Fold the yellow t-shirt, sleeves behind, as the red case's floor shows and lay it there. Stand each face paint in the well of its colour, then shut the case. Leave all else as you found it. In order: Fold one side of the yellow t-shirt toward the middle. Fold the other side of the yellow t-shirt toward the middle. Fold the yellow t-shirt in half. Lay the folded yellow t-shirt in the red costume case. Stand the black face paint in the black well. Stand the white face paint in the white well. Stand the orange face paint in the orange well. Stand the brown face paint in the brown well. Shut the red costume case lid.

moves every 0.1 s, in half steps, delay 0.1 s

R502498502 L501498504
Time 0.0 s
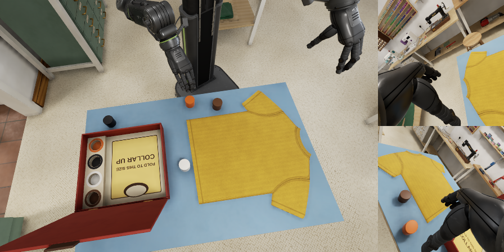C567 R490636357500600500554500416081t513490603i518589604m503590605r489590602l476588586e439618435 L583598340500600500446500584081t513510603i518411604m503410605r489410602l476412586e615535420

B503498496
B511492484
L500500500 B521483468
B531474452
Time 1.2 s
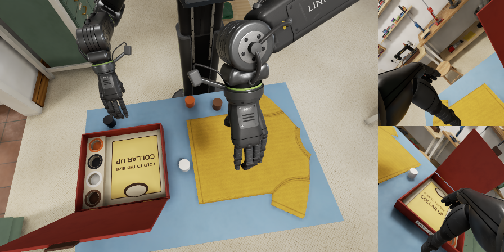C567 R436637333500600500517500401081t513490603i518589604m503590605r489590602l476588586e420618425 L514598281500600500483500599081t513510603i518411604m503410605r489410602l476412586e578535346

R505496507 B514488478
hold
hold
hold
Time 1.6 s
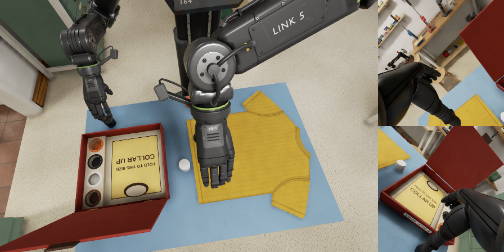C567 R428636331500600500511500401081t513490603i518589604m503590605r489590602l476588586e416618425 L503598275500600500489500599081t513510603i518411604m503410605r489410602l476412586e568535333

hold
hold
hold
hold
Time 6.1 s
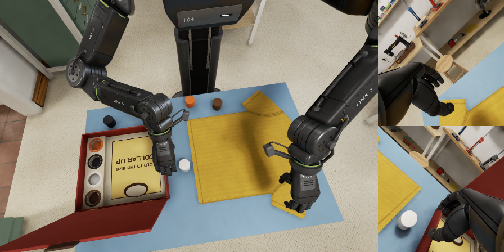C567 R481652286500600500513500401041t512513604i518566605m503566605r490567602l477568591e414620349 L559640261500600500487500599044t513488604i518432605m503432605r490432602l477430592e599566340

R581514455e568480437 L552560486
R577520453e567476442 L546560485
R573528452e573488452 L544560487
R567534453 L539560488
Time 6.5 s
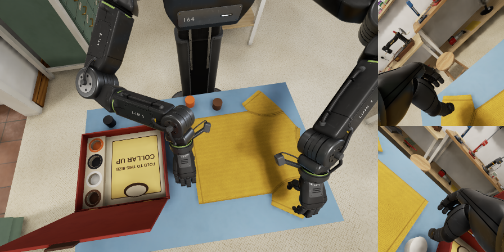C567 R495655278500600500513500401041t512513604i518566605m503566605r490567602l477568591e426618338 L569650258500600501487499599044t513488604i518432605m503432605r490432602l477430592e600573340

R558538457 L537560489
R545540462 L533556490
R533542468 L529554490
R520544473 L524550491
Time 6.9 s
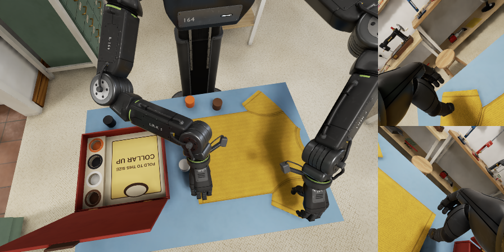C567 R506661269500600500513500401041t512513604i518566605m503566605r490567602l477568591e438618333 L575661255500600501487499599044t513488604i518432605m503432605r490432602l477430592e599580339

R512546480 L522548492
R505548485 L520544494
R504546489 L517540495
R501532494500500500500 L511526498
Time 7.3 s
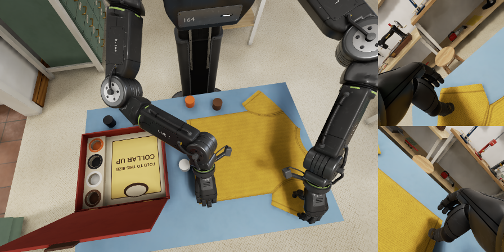C567 R509669265500600500513500401041t512513604i518566605m503566605r490567602l477568591e444620333 L580670253500600500487500599044t513488604i518432605m503432605r490432602l477430592e596587339

hold
hold
hold
hold
hold
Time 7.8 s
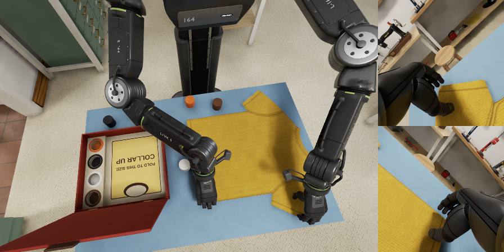C567 R510673264500600500513500401041t512513604i518566605m503566605r490567602l477568591e446621334 L581673252500600500487500599044t513488604i518432605m503432605r490432602l477430592e595591339

L497496504
R499496504 L497494505
hold
hold
hold
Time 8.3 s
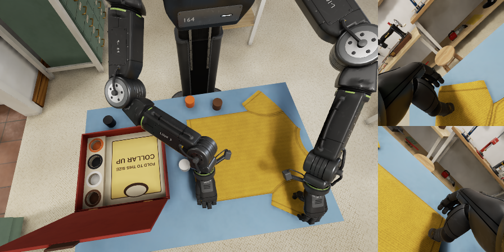C567 R510673264500600500513500401041t512513604i518566605m503566605r490567602l477568591e446621334 L581673253500600500487500599044t513488604i518432605m503432605r490432602l477430592e595590339

hold
R498504500498500500500t500504500i500496500m500496500r500496500l500496500 L499504506498500500500
R498508498t501509500m500498500 L499508506
R499514496t500502500i500498500r500498500 L499514506496500499500
R501516496496500499500t501505500i500497500m500498500r500498500 L501516504
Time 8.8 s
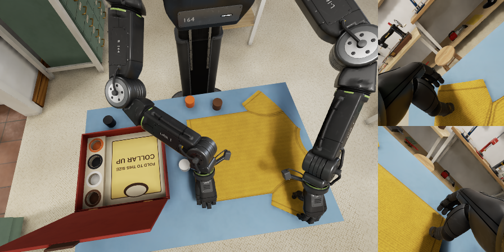C567 R509674264500600500513500401033t513518604i518563605m503563605r490563602l477565591e446621334 L581674253500600499487501599044t513488604i518432605m503432605r490432602l477430592e595591339

R501516496t501514497i500491499m500494499 L501518506496500499500
R500514498496500499500t500502500i500498500m500499500 L501516506
R500510500t500496500i500502500
hold
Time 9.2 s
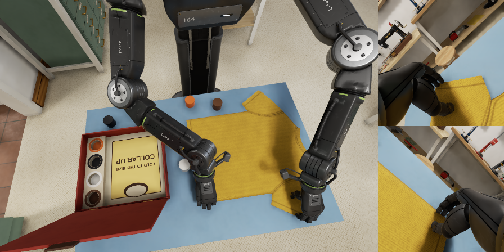C567 R510677263500600498513498401022t513524603i518558605m503560605r490562602l477564591e447622334 L581677253500600498487502599044t513488604i518432605m503432605r490432602l477430592e595593339

R498500502m500501500
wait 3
L499500504
L499504504
L497506504
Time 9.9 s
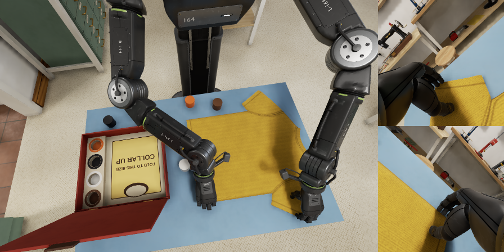C567 R510677262500600498513497401032t513517604i518562605m503562605r490562602l477564591e447622335 L581677253500600498487502599044t513488604i518432605m503432605r490432602l477430592e594593339

L497508504
L497508504
L499508504
L499498504
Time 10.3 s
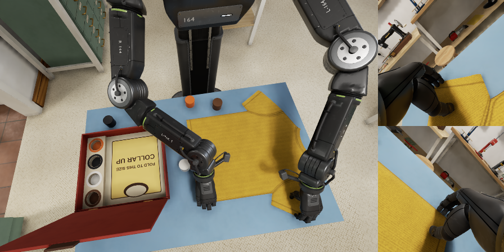C567 R510677262500600497513497401032t513517604i518562605m503562605r490562602l477564591e447622335 L581679253500600498487502599044t513489604i518432605m503432605r490432602l477430592e593595339

Lt500501500
hold
hold
hold
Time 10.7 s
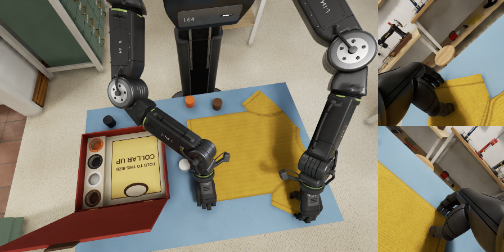C567 R510677262500600498513498401032t513517604i518562605m503562605r490562602l477564591e447622335 L581679253500600498487502599044t512489604i518432605m503432605r490432602l477430592e593595339

hold
Lt500501501
L499500504
hold
L499502506
L499504504
hold
L499504504t500502500
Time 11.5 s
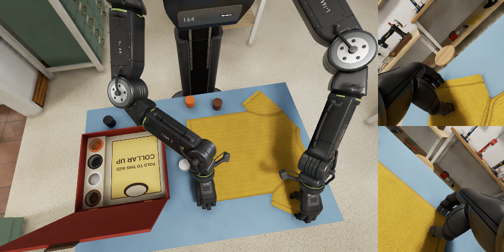C567 R510677263500600497513497401032t513517604i518562605m503562605r490562602l477564591e447622335 L581679253500600498487502599044t513488605i518432605m503432605r490432602l477430592e594595339

hold
Lt500502499
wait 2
Lt500502500
hold
Lm500501500
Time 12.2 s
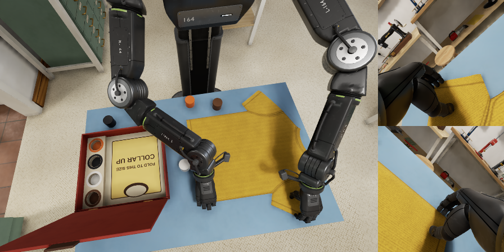C567 R510677263500600497513497401032t513517604i518562605m503562605r490562602l477564591e447622335 L581679253500600498487502599044t513489604i518432605m503432605r490432602l477430592e593595339

hold
Lt500501501i500501500r500501500l500501500
L499502506t500496501i500505500m500505500r500505500l500505500
L498504510t500495500
L498504512i500505500m500505500r500505500l500505500
L500504512t500496500i500505500m500505500r500505500l500505500
L500504510t500496500i500505500m500505500r500505500l500505500
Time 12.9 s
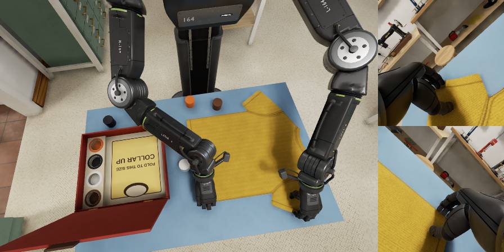C567 R510677263500600497513497401032t513517604i518562605m503562605r490562602l477564591e447622335 L581679254500600498487502599036t512485604i518437605m503437605r490436602l477435592e594594339

L498504512i500505500m500505500r500505500l500505500
L498504512t500496500i500505500m500505500r500505500l500505500
L498504512t500496500i500505500m500505500r500505500l500505500
L500504512i500505500m500505500r500505500l500505500
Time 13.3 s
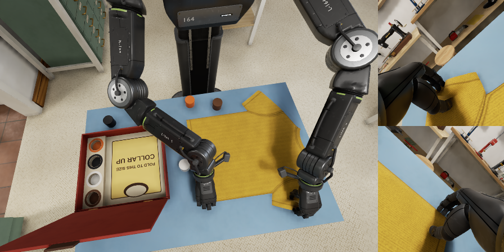C567 R510677263500600497513497401032t513517604i518562605m503562605r490562602l477564591e447622335 L581679255500600498487502599026t512481604i517442605m503443605r490442602l477441592e595594340

L500506512t500497500i500505500m500505500r500505500l500505500
L498506512t500497500i500505500m500505500r500505500l500505500
L497504514t500497500i500506500m500505500r500505500l500505500
L497506514t500497501i500506500m500505500r500505500l500505500
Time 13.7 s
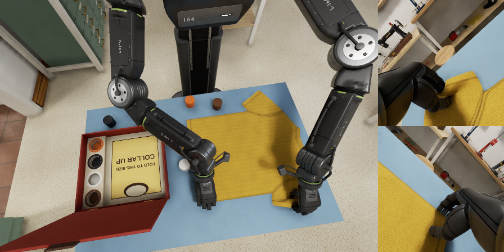C567 R510677263500600497513497401032t513517604i518562605m503562605r490562602l477564591e447622335 L581679256500600497487503599017t513477604i517447606m503449605r490448602l477448592e597594340

L499506514t500497501i500506500m500505500r500505500l500505500
L500506512t500497501i500506500m500505500r500506500l500505500
Lt500495500i500506500m500505500r500506500l501505500
L498506508t500495500i500507499m500505500r500506500l501505500
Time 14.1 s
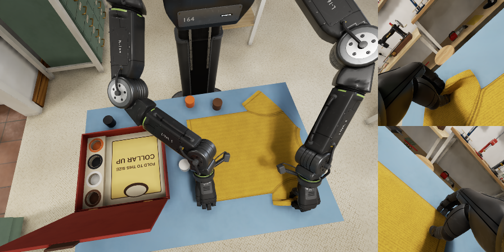C567 R510677263500600497513497401032t513517604i518562605m503562605r490562602l477564591e447622335 L581679257500600497487503599006t513472605i517453606m503454606r490455603l476454592e598593341

Lt500494500i500507498m500506500r500505500l501505500
L499504506t500493500i500506498m500506500
Lt500495499i500504499m500502499l500502500
L499506506t502481492i499512495m501506496
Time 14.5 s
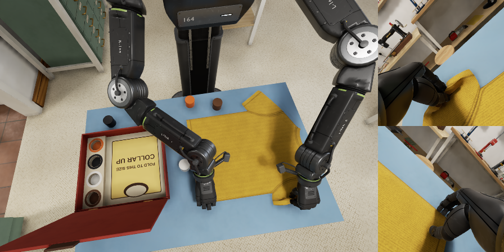C567 R510677263500600497513497401032t513517604i518562605m503562605r490562602l477564591e447622335 L581678258500600497487503599000t513470606i518457606m503458607r489461603l477459592e599593341

Lt503469484i497519491m501510494
Lt505463480i496521489m501512494
hold
Lt505464480
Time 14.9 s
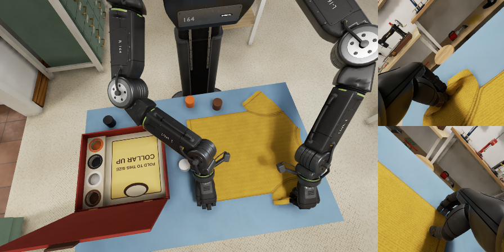C567 R510677263500600497513497401032t513517604i518562605m503562605r490562602l477564591e447622335 L580679258500600497487503599000t512468605i519458605m504459606r489461603l477460592e599593341

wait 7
R500502502
R500504502502500500500
R500506502
R500506502502500500500
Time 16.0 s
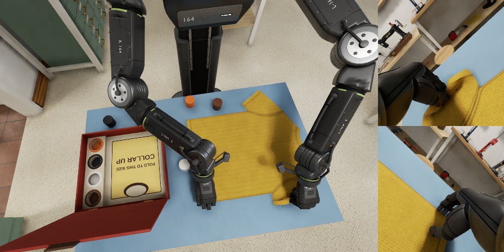C567 R509678263500600498513498401032t513517604i518562605m503562605r490562602l477564591e448622335 L580679258500600497487503599000t512468605i518458606m503459606r490461603l477460592e599593341

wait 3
Rt500499501
hold
R500502502t499499501
hold
R500504502
hold
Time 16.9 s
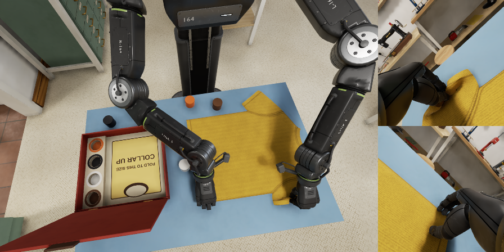C567 R510678263500600499513499401032t513518605i518562605m503562605r490562602l477564591e448623335 L580679258500600497487503599000t512468605i518458606m503459606r489461603l477460592e599593341

hold
R500506502
Rt500498500
R500504502
hold
Rt500498500
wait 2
Rt500498500
Rt500504500i500495500m500495500r500495500l500494500
R499506506
R498506508i500495500r500495500l500494500
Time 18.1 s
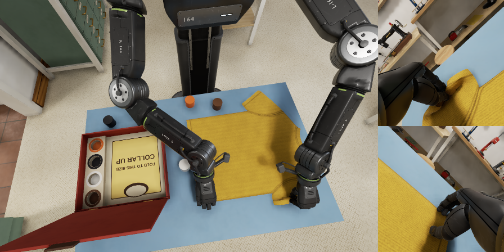C567 R510678263500600499513499401029t512518604i518560605m503560605r490560602l477561591e448623335 L580679258500600497487503599000t512468605i518458606m503459606r490461603l477460592e599593341

R498504510t500504500i500495500m500495500r500494500l500495500
R496504507t501504500i500495500r500495500l500495500
R496504507t501504500i500495500m500495500r500494500l500496500
R496506509t501504500i500495500m500495500r500494500l500495500
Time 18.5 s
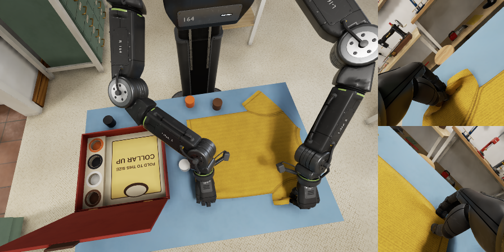C567 R510678264500600499513499401019t512523604i518554605m503554605r490553602l477555591e447623335 L580679258500600497487503599000t512468605i518458606m503459606r490461603l477460592e598593341

R498506510i500495500m500495500r500494500l500496500
R498506510t500503500i500495500m500495500r500494500l500496500
R498504510t500503500i500494500m500495500r500494500l500496500
Rt500503501i500494500m500495500r500494500l500496500
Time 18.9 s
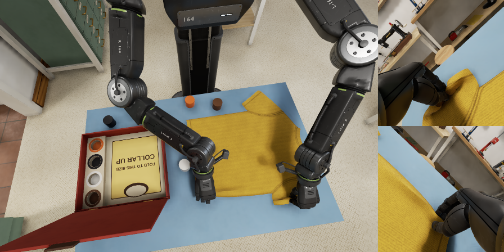C567 R509678265500600498513498401009t513527604i518548606m503549605r490546603l477550591e446624336 L580679258500600497487503599000t512468605i518458606m503459606r490461603l477460592e598593341

R498506508t500503501i500494500m500495500r500494499l500496500
Rt500503501i500493499m500495500r500495499l500495500
Rt500505500i500493498m500495500l500495500
Rt500506500m500494500r500498500l501495500
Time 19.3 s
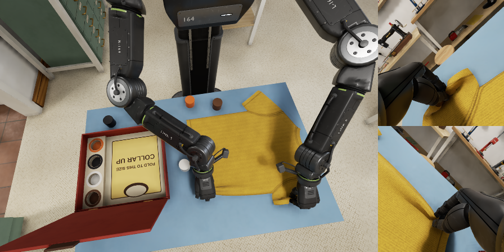C567 R509678266500600498513498401001t513530605i518544606m503544606r489539602l476544592e446624336 L580679258500600497487503599000t512468605i518458606m503459606r490461603l477460592e599593341

Rt500504499i499496499m500498499l501496500
Rt501517494i498489496m500495497
R499506504t503530486i497482492m501491495
Rt505537479i497477488m501488493
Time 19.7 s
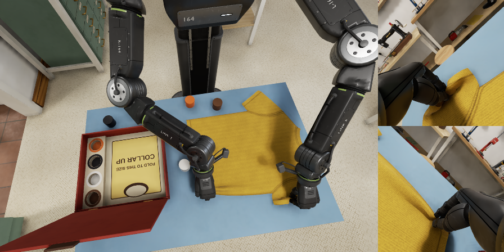C567 R509678266500600498513498401000t512531605i517543606m503543606r489538602l477540592e446624336 L580679258500600497487503599000t512468605i518458606m503459606r490461603l477460592e598593341

hold
Rt505536480m501488494
Ri496479489
hold
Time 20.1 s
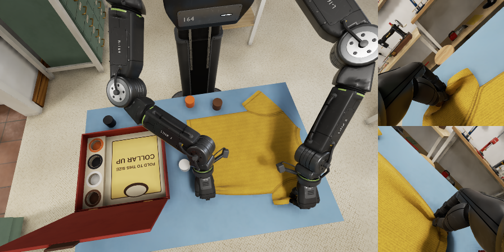C567 R509678266500600498513498401000t513532605i518542605m503542606r489538602l477540592e446624336 L580679258500600497487503599000t512468605i518458605m503459606r490461603l477460592e599593341

hold
hold
Rt504536480
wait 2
L500502502
R498498502498500500500 L501488504498498500500
R497492504496500499500 L500472508496498499500
R497486505494500499500 L500456512494498499500
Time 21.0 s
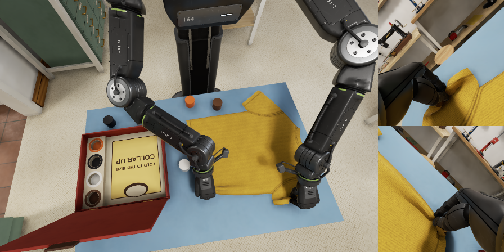C567 R509678266500600498513498401000t513533605i519542606m502540605r489538602l477540592e446624336 L580678258500600497487503599000t512468605i518458605m503459606r490461603l477460592e599593341

R498482508494500499500 L496448518492500500500
R498480510492500498500 L495448524492500500500
R498482510492500498500 L494452527492500500500
R498484512492500498500 L495456532494500499500
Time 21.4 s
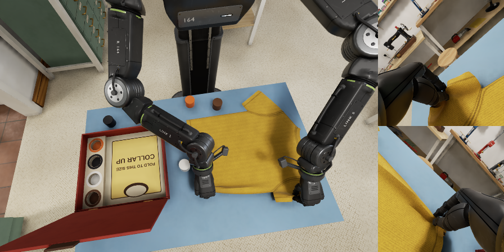C567 R509676267501600495513495401000t513533605i519542606m502540605r489538602l477540592e443624337 L580671260501600493486507599000t512468605i518458606m503459606r490461603l477460592e605588344

R498484512494500499500 L495458536494500499500
R497486514494500499500 L493462542494500499500e532476523
R497486514494500501500 L493464545494500499500
R497488516492500500500 L492468547494500499500
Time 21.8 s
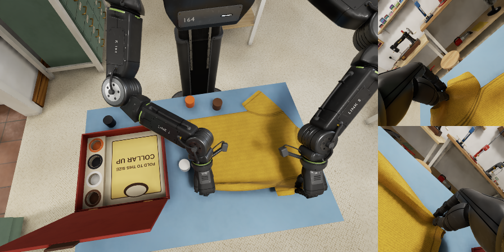C567 R509673268502600491513491401000t513533605i519542606m502540605r489538602l477540592e441625338 L580663266501599489486511598000t512468605i518458606m503459606r490462603l477460592e612585349

R496488518492500498500 L491472551494500499500
R496490518492500498500 L491478553494500499500
R498492518494500499500 L491480555494500501500
R498494520494500499500 L490486557494502501500
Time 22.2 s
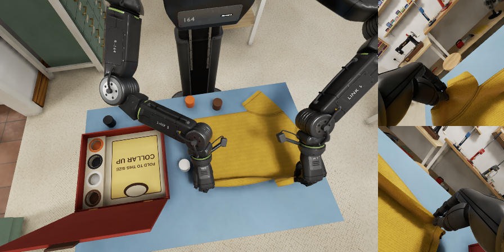C567 R508671271502599486513486402000t513533605i519542606m502540605r489538602l477540592e439626339 L579658274502599485486515598000t512468605i518458606m503459606r490462603l477460592e618582354

R496496520494500499500 L491490555494502501500
L494494540496500499500
hold
hold
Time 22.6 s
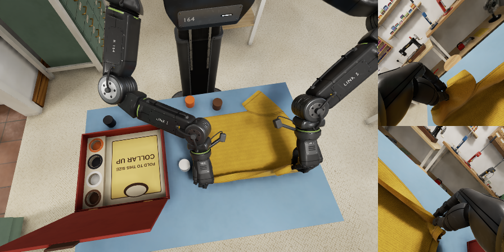C567 R508671273502599483513483402000t513533605i519542606m502540605r489538602l477540592e437627341 L577656282502598482487519597000t512468605i518458606m503459606r490462603l477460592e623583360

hold
R500498502
hold
hold
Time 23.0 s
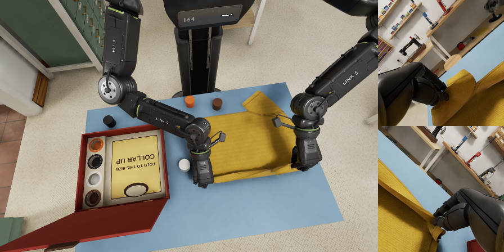C567 R508671274503599483513483402000t513533605i519543606m502540605r489538602l477540592e437627341 L577656283502598481486519597000t512468605i518458606m503459606r490462603l477460592e623583360

L500500502
hold
hold
hold
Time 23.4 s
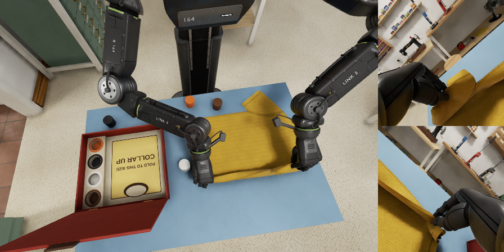C567 R508670274503599483513483402000t513533605i519543606m502540605r489538602l477540592e437627341 L577657283502598481486519597000t512468605i518458606m503459606r490462603l477460592e623583360

R498498508494500499500 L498498520496500499500
R497496514490500498500 L496498538492500498500e514500519
R496498518488500500500 L495500552490500498500
R496498520488500500500 L493504554488500500500
R496502518488500500500 L493510552488500500500
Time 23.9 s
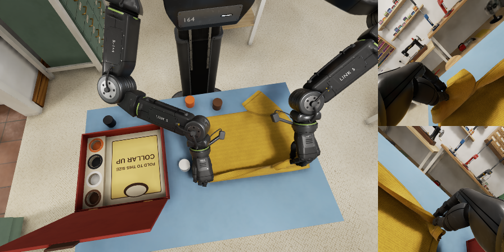C567 R508670275503598479513479403000t513533605i519543606m502540605r489538602l477540592e435628343 L577657288503598478487522597000t512468605i518458606m503459606r490462603l477460592e625584363

R496504518486500497500 L492514549490500498500
R497504516486500497500 L493518545490500498500
R497504516486500497500 L493520543490500498500
R497506516488500498500e494506511 L493522543488500500500
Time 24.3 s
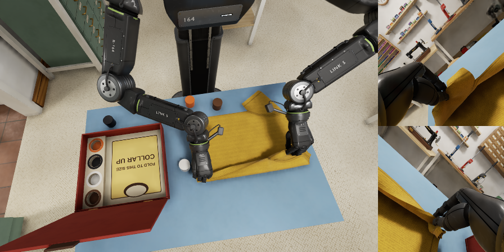C567 R508671278504596471513471405000t513533605i519542606m502540605r489538602l477540592e434630346 L576659296504596472487528595000t512468605i518458606m503459606r490462603l477460592e627587368

R497506514488500500500 L491524541488500500500
R497508514488500500500 L492528537488500498500
R498510512486500499500 L495532534490500498500
R498510512486500497500 L494534529490502498500
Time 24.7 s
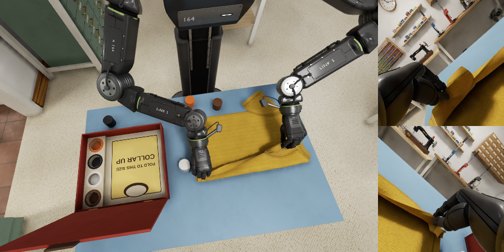C567 R507672280505593465513464407000t513533605i519542606m502540605r489538602l477540592e432631348 L575663302505594465487535593000t512468605i518458606m503459606r490462603l477460592e628592371

R498510510486500497500 L495536525490500498500e494526501
R496510509488500498500 L496536522488500498500e491526496
R496510507488500500500 L496538518488500498500e487528493
R497512505488500498500 L497538514488500500500
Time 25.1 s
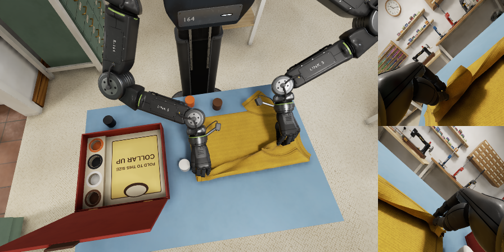C567 R507673281506590457512457411000t513533605i519542606m502540605r489538602l477540592e432633351 L575669307506591460487541590000t512468605i518458606m503459606r490462603l477460592e627596371

R499512506488500498500 L498536512490500500500
R499508504490500498500 L498524508492500498500
L499512504
hold
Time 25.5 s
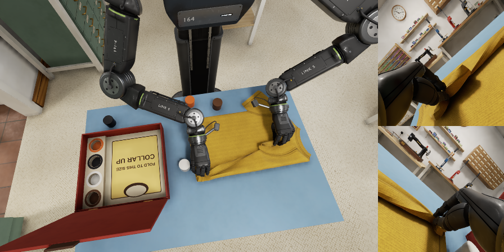C567 R507675281507587452512451414000t513533605i519542606m502540605r489538602l477540592e432635353 L574675308506589454488546588000t512468605i518458606m503459606r490462603l477460592e625601371

hold
hold
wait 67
L498500498
R498500500 L500500492
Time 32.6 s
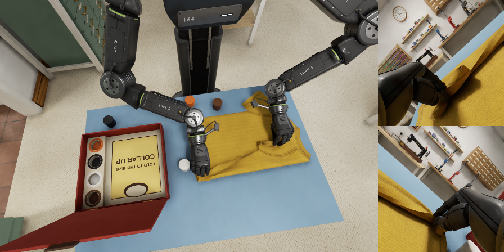C567 R507675281507587451512450414000t513533605i519543606m502540605r489538602l477540592e432635353 L574676308507588453488547587000t512468605i518458606m503459606r490462603l477460592e625602371

L500500488
L503500484
R500500500 L503500486
R500500500 L500500488
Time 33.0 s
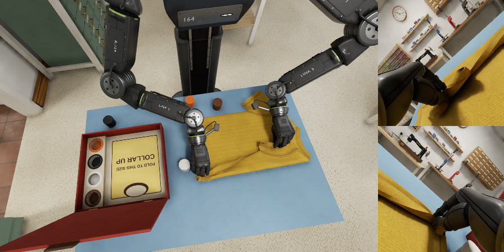C567 R507676281507587451512450414000t513533605i519543606m502540605r489538602l477540592e432635353 L575676306507588453488547587000t512468605i518458606m503459606r490462603l477460592e624602370

hold
hold
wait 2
R500498502504500501500t504531484i496481491m502494496r500502501l499502501 L500498502502500500500t504469483i497518491m501509494r500498500l499498500
R500498502508500502500t501513493i498496497m501504498r500507500l498508501 L500498502506500501500t502486493i499504497m500496498r499491501l498493501
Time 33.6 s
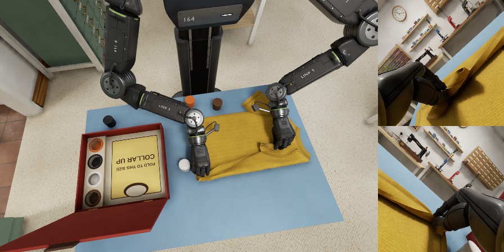C567 R507676281507587451512450414000t513533605i519543606m502540605r489538602l477540592e432635353 L575676305506588453488547587000t512468605i518458606m503459606r490462603l477460592e624602370

R499496504510500502500t500491499i500513500m501517500r499519501l498521501 L499498504510500502500t500508499i499487500m500484500r499478502l499480501
R499496504512500500500t500483500i500518500m501517501r499518500l500522500 L499496504512500502500t500517500i500482499m500482499r500480500l500478500
R499496504516500501500t500480500i499517499m501514500r500513500l502515499 L499496504514500503500t501519500i499482499m500484499l501484499
R499496504518500502500t500487500m501510500r501508499 L497496505514500501500t500514500m500491499r501494498l502494499
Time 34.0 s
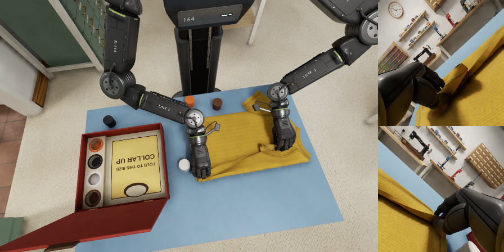C567 R507676281506589455512455412012t513528604i519552606m503553605r489553603l475557593e432634352 L575676305506590458488543590012t512472604i518448605m503446606r489444604l475444593e624601370

R501496504518500504500t500496500i499504500m501505500r501506500l501502499 L497496505516500501500t500507500i499496500m500497500l501498499
R501496506518500504500 L497496505516500501500t500501501i500500501
R501494506516500501500i500499500r500502500 L499494506514500503500t500498501
R501494506516500501500t500501500 L499496506514500503500l500499500
